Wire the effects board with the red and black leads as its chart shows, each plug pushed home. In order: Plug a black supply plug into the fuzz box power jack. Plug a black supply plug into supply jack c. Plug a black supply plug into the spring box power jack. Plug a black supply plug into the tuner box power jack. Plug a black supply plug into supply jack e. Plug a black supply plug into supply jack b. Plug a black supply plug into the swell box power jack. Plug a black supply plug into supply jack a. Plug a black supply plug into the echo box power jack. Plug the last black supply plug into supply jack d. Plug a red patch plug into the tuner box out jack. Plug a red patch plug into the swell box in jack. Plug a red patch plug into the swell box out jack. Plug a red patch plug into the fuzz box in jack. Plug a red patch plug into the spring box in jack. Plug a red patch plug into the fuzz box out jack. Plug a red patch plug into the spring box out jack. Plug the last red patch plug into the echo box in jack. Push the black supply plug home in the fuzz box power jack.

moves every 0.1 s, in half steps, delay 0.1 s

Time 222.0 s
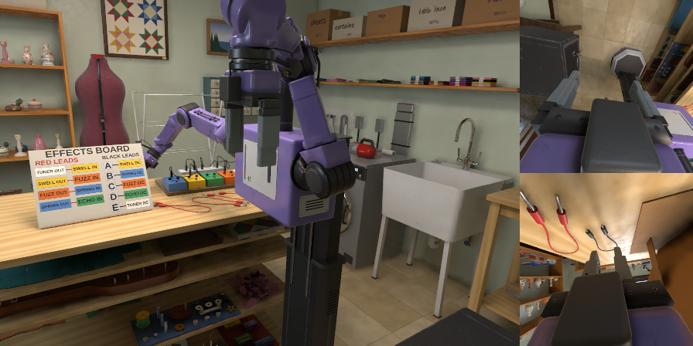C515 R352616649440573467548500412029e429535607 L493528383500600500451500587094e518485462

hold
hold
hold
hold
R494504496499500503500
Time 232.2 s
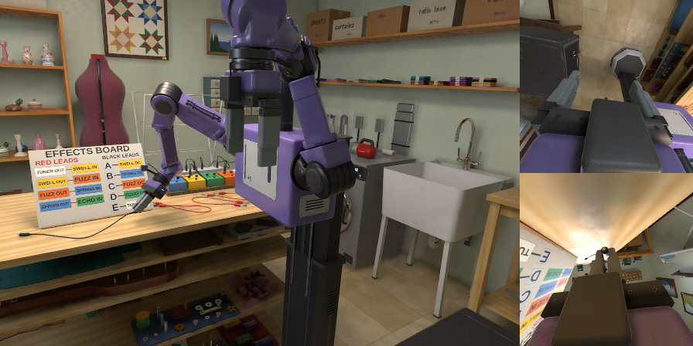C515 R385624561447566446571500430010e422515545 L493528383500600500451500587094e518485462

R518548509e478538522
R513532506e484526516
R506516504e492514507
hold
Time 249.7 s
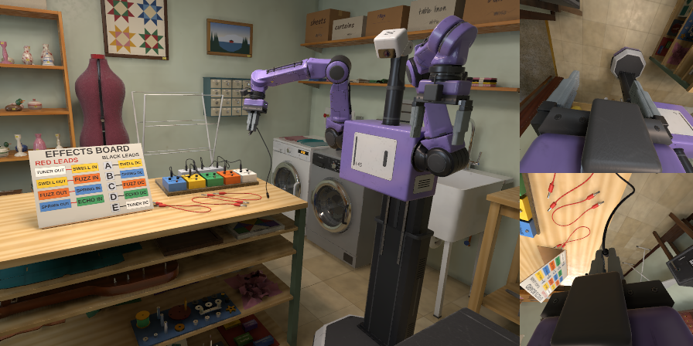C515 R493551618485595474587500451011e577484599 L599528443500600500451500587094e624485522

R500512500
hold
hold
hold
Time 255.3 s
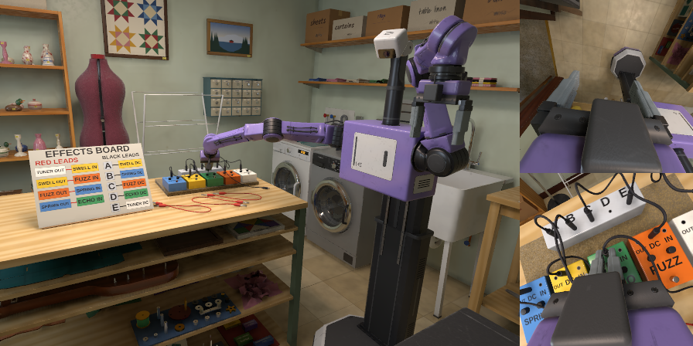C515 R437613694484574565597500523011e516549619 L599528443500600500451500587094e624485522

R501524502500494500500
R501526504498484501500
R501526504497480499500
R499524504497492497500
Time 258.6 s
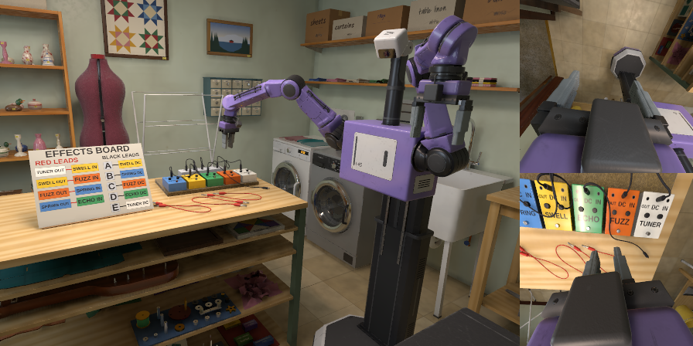C515 R465580677494600506570500572032e536503630 L599528443500600500451500587094e624485522

R592498496468444456500
R589536499472442455500
R585576500477442451500
R583610501480442450500e457558521
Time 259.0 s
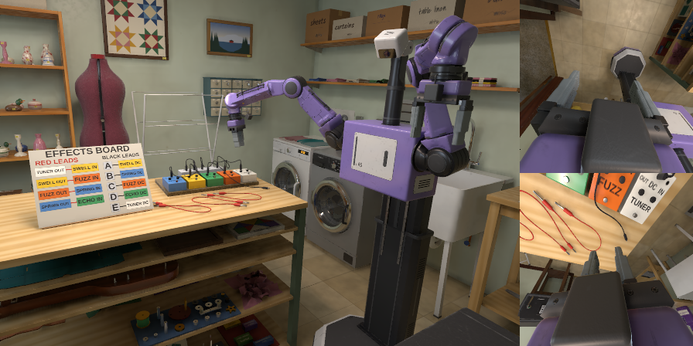C515 R480581677520598491542500591032e540503641 L599528443500600500451500587094e624485522

R582630503486444448500
R582638505488444447500
R577632507493446449500
R570620507497452454500
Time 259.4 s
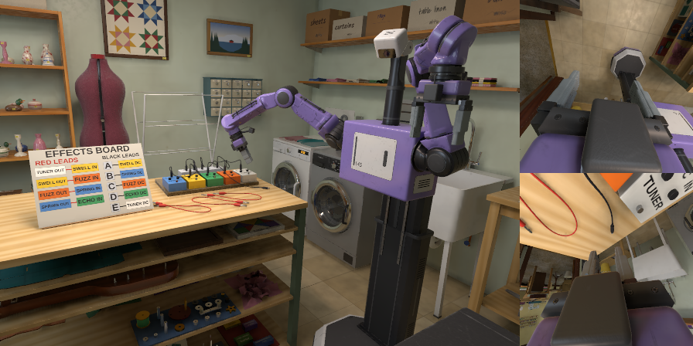C515 R494602678551586495509500600032e532514643 L599528443500600500451500587094e624485522

R556596508500460464500
R540570505502472474500
R525542504502482487500
hold
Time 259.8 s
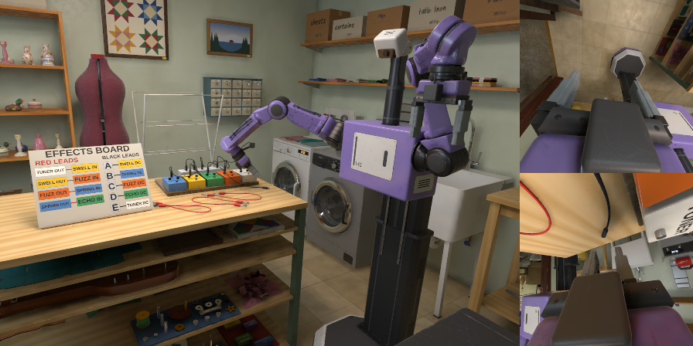C515 R503618679568573509487500599032e524527641 L599528443500600500451500587094e624485522

hold
R502500499500498500500
R499500498
hold
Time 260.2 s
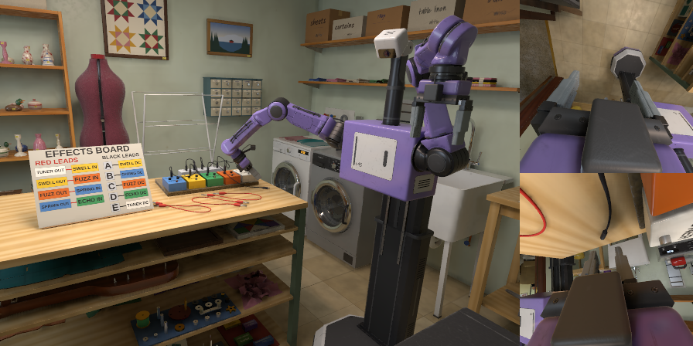C515 R504620680569572511484500599032e524528641 L599528443500600500451500587094e624485522

hold
hold
hold
R502498499500496500503
R501498496501490497504
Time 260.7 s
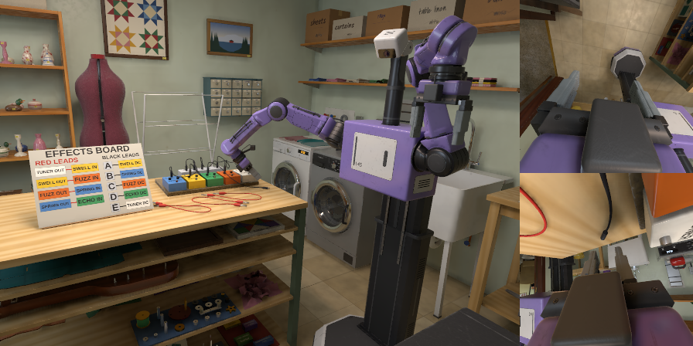C515 R504620679569572511484500599032e523528640 L599528443500600500451500587094e624485522

R499500492501480496500
R498500488502472493500
R497500486502466493500
R497498486504464492503
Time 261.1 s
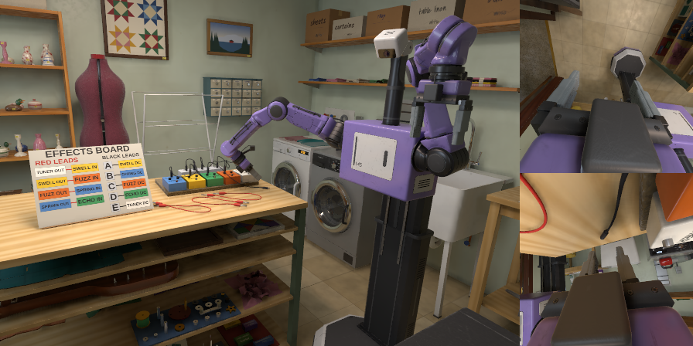C515 R504620678569570520472500596036e523527638 L599528443500600500451500587094e624485522

R499498490502470493500
R499498492502478495500
hold
hold
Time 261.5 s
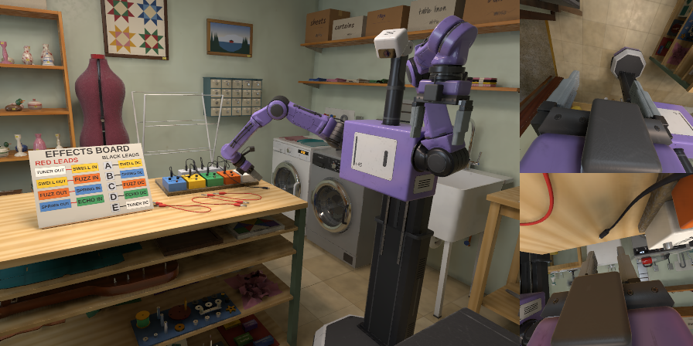C515 R504620676567567533456500590039e522526632 L599528443500600500451500587094e624485522

hold
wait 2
R506506504
R513512506
R527524512
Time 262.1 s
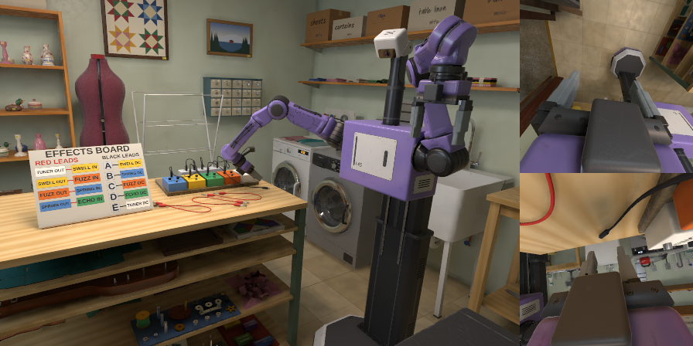C515 R504620676567567533455500589039e522525631 L599528443500600500451500587094e624485522

R538534517
R543544519
R541548520500498500500
R532546514
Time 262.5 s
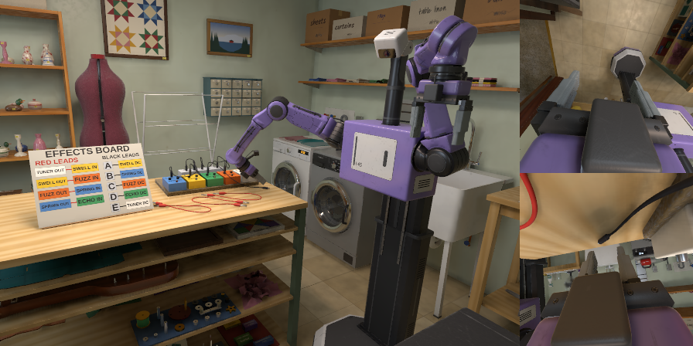C515 R510626679567567533455500589039e522527633 L599528443500600500451500587094e624485522

R520540510
R512528504
R506518504
R503510501
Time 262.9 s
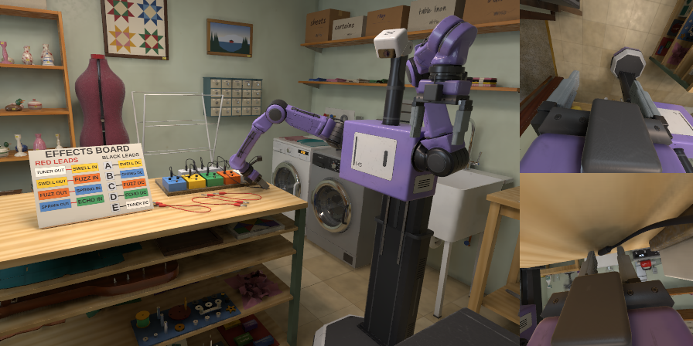C515 R514632681567567534455500589039e521530634 L599528443500600500451500587094e624485522

hold
hold
hold
R501504502500500500462
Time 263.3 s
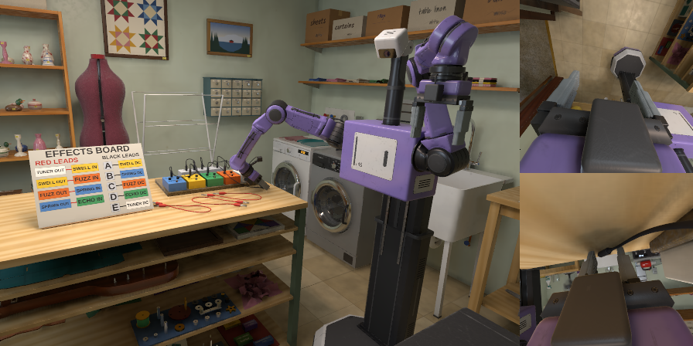C515 R514633681566567534455500589038e521531634 L599528443500600500451500587094e624485522

hold
R503504501
hold
R503502501
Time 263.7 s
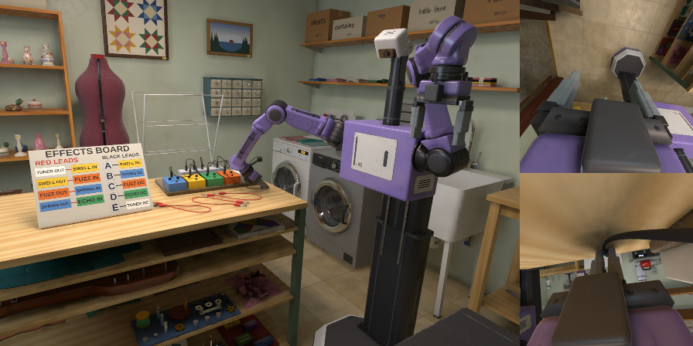C515 R514633681566566534454500589011e521531634 L599528443500600500451500587094e624485522

R503494501
R503482501498502501500
R498460501499504503500
R494440500498508505500
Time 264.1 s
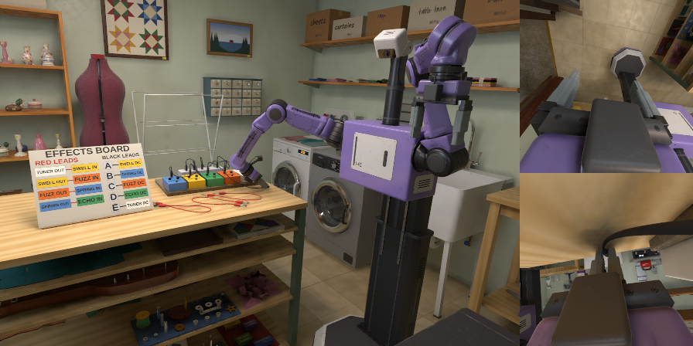C515 R514632681566567533455500589011e521530634 L599528443500600500451500587094e624485522

R486428503494516513500
R479426505491524522500
R467432509488536534500
R456440513489546542500
